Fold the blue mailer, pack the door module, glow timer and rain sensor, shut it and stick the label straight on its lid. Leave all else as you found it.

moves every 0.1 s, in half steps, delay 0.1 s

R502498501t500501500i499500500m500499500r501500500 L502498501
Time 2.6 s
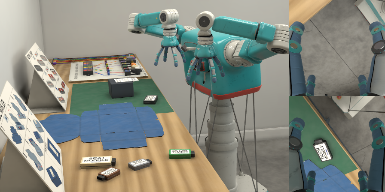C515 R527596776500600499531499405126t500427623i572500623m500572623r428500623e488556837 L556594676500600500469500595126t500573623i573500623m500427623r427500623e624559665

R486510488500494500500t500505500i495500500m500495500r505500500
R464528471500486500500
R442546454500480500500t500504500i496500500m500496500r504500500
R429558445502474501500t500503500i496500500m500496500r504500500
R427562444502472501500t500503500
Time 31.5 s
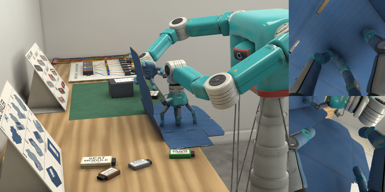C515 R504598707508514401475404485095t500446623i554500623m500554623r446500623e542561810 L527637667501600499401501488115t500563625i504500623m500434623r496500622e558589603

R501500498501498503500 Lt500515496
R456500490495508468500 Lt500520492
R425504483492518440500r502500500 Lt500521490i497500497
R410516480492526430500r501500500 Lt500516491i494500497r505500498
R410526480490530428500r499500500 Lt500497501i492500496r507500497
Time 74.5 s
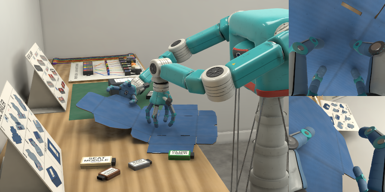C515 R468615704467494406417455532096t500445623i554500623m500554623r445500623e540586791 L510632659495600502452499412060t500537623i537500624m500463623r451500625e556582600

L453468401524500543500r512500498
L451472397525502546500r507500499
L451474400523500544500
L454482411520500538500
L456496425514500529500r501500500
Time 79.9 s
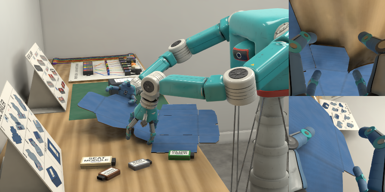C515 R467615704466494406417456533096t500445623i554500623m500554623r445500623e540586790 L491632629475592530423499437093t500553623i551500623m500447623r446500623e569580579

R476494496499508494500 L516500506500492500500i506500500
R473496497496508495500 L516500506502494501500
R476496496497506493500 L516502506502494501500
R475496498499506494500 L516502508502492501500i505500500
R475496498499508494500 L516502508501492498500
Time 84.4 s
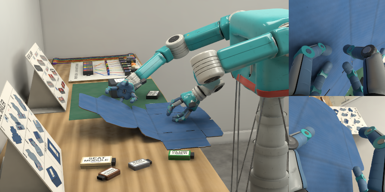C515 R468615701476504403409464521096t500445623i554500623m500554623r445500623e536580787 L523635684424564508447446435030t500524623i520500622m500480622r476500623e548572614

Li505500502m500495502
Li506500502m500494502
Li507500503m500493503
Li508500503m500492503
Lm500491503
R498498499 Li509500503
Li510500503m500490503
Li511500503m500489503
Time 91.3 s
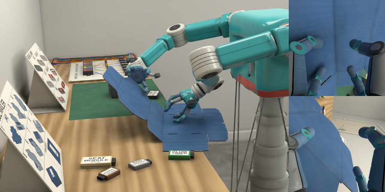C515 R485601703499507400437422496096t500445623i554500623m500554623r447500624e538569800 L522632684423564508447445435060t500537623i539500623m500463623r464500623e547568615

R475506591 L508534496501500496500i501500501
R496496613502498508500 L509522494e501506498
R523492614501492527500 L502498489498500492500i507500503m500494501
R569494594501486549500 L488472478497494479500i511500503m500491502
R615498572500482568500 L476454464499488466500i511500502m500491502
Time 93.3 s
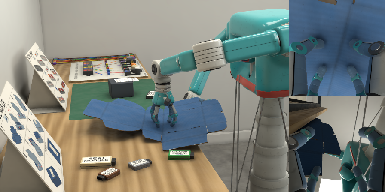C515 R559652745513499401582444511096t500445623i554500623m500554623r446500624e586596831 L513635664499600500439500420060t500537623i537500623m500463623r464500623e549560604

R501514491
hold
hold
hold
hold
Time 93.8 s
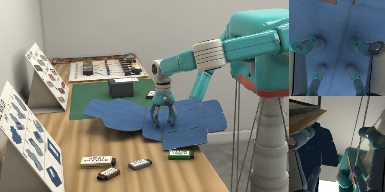C515 R559658741513500401584447511096t500445623i554500623m500554623r446500624e585602827 L513635664499600500439500420060t500537623i537500623m500463623r464500623e549560604

L503498499500502500500
L511498495500508500500
L521498490500516500500
L529498486500522500500
L531498487500524500500
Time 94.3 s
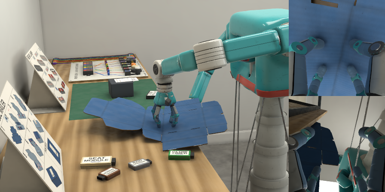C515 R559658741513500401584447511096t500445623i554500623m500554623r446500624e585602827 L516635663499600500435500424060t500537623i537500623m500463623r464500623e550560602

L523502491498518499500
L513508494498510499500
L507512497
L503510499
L501506498499500497500
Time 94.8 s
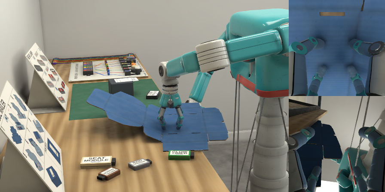C515 R559658741513500401584447511096t500445623i554500623m500554623r446500624e585602827 L520637661500600500425500434060t500537623i537500623m500463623r464500623e551560599

hold
hold
L501506498
L500508500r499500501
L497510501499496502500i500500501
L494510506499494502500
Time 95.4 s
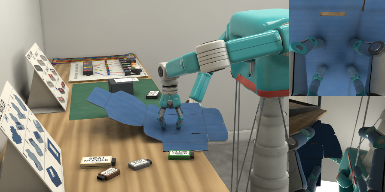C515 R560658741513500401584447511096t500445623i554500623m500554623r446500624e585602827 L520637661501600500425500433060t500537623i537500623m500463623r464500623e551560600

L490510508500490500500
L486510510500488500500
L485510512500486500500i496500500r497500501
L485510512500486500500i495500500r496500501
L485510512502488501500
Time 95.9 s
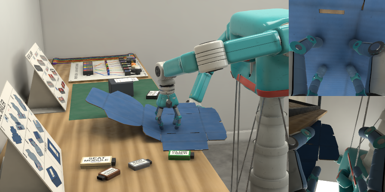C515 R560658741513500401584447511096t500445623i554500623m500554623r446500624e585602827 L517637663501600499431500427059t500536623i540500623m500463623r466500623e550561602

L485510512502488501500i494500500r495500502
L485510512500488500500m500499501
L485510512500488500500t500501501i494500500r494500501
L488510511500488500500i494500500
L490510508500490500500r493500501
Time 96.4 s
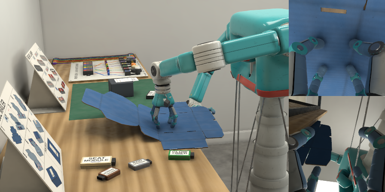C515 R560658741513500401584447511096t500445623i554500623m500554623r446500624e585602827 L513637666501600500439501421059t500537623i536500623m500464623r466500623e548562606

L494510506i497500500r492500502
Li498500500
Lt500499500i499500500m500497501r491500502
L499510502500498500500
Lt500499499i500500501r490500501
R500498493 L500510500500498500500i501500500r489500501
R504498462 L500510500500494500500m500496500
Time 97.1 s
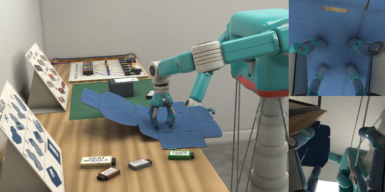C515 R560658741513500401584447511096t500445623i554500623m500554623r446500624e585602827 L512637667501600500442500419059t500537623i534500623m500465623r466500623e548562608

R508496426 L500510500500490500500i502500500m500496501r488500501
R512494400 L500510500500488500500
R515494387 L501510498500488500500i503500501m500495501r488500502
R516496383 L501510498498486499500i504500501
R515496385 L501510498497486501500r488500502
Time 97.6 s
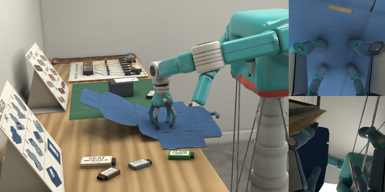C515 R562658721513500401584447512096t500445623i554500623m500554623r446500624e583609820 L513637667501600501447501415058t500536623i534500622m500465623r464500623e548562607

R512496392 L501510498497486501500i505500501m500495501
R511494408 L501510498498488499500
R506496448 L499510497i505500501
R504498483
R500500500
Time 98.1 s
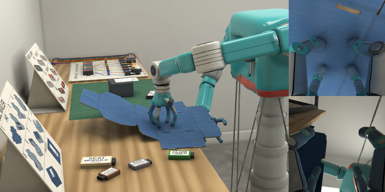C515 R565657696513500401584447512096t500445623i554500623m500554623r446500624e580618806 L513637668500600501455501411060t500536623i536500623m500463623r463500623e548562608

hold
Li505500501r490500501
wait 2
R503494485500508500500 L500508493498508499500
R506492473500512500500 L501506491498518499500
R507492478500510500500 L502504489499524502500m500498500r491500501
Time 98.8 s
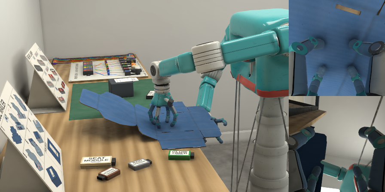C515 R565657695511500401584447510096t500445623i554500623m500554623r446500624e581618806 L513637668501600501453501412061t500536623i537500623m500461623r462500623e548562607

R502496489 L502502489499528502500
R501496496 L501504491497526501500m500501500r494500501
R501492498501500498500 L500508493498518499500i502500501m500502500r496500500
R506474502502500489500 L501512496498510496500i501500501m500503500r498500500
R509456504503500478500 L501516498m500504500r499500500
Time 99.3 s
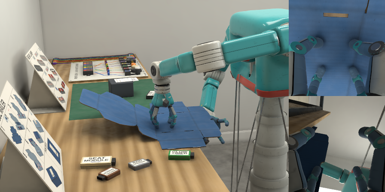C515 R566656692507500400584446506096t500445623i554500623m500554623r446500624e583620805 L513637666500600500435500424063t500536623i539500623m500460623r458500624e548562606

R511442502504502465500 L501518498i500500501m500504500r501500501
R509434501506502456500r499500499 Lm500505500r502500501
R503428499506502448500r498500499 Li498500501r503500501
R496428499508502445500r497500499 L502520497498500499500m500506500r504500500
R485430497509504443500r496500499 Li497500501r505500500
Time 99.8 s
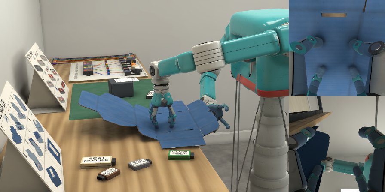C515 R569641692506502400561420502096t500445623i554500623m500554623r448500624e578613812 L513636666502600500434501425062t500536623i540500623m500460623r458500624e548562607

R476432496510504442500 Li497500500m500507499r506500499
R466438494511506440500r495500499 Li496500500r507500499
R457444493514508440500 Li495500500m500507500r507500499
R448454492514506440500 Lr507500499
R438464492512504438500r495500499 Lm500501501r508500500
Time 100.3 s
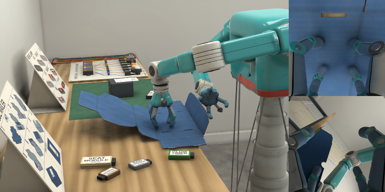C515 R561624691503510401502401490096t500445623i554500623m500554623r447500623e563599814 L513637666502600500434501425057t500536623i539500623m500466623r459500623e548562607

R432476490513504437500r494500499 Li494500501r508500500
R432488490512506438500 Li494500500m500499500r509500500
R433502492510508442500r493500499
R437512494509508443500 Li493500500m500498500r510500500
R450516495507508454500 Lm500498500
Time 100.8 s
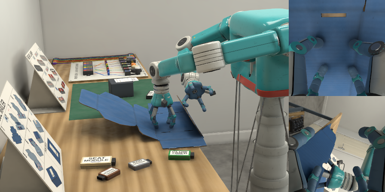C515 R547619689506516402453414483096t500445623i554500623m500554623r447500623e549585809 L513637666501600500434501425056t500536623i539500623m500466623r460500623e548562607

R468514498504506469500r492500498 Li492500500m500498501r511500500
R487514498500502493500r488500498 Lm500498500
R504510501500498514500r483500498
R531504504497494541500r481500497 Li492500499m500498500r509500499
R555500508492490562500r481500497 Lr509500499
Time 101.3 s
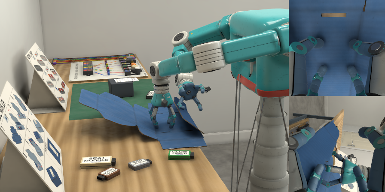C515 R542619689506517402438423483096t500445623i554500623m500554623r453500624e545580807 L513637666501600500434501425059t500536623i538500624m500464623r463500623e548562607

R567506511489490574500r486500497 Lr509500499
R570516511487492578500
R567532508485492577500r496500499
R560544511486492575500r499500500
R548542529487492563500r502500500 Li497500500r504500500
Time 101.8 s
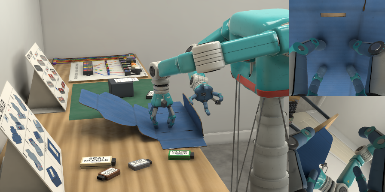C515 R560623691504511401500401489096t500445623i554500623m500554623r435500621e562598814 L512637666501600500434501425059t500536623i534500623m500463623r467500622e548562607

R538534552490494551500r507500501 Lt500501501i498500501
R525520570495496533500r509500502 Lr503500501
R516508573497498519500r508500502 Li499500501r502500501
R508500546r505500501 Lr501500501
R503500517499498502500e501488510 Li501500500r500500501
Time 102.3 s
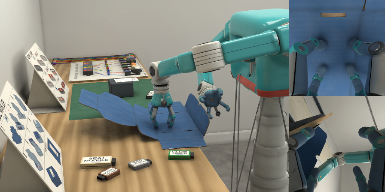C515 R569631705505505400540408497096t500445623i554500623m500554623r443500623e577600824 L512637666501600500434501425059t500536623i534500623m500463623r467500623e548562607

R500498500e491494499 Lr499500501
Re496498499 Lm500499501
Li502500500r498500501
Lt500502500r497500501
Li503500501r496500501
R498500499 Li503500501r495500501
Li504500501
